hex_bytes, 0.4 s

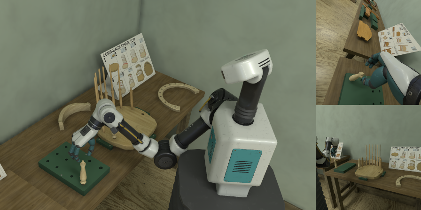R -186 1028 978, -2 100 -3, -78 -4 -62, 38, tips 15 20 124, 24 73 125, 6 74 125, -10 41 66, -22 39 60. Base. Camera 1244, 7 60 80, 99 -12 0

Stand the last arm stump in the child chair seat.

7F480A8A280080080099D800800800800800800800800800800800800800800800800800800
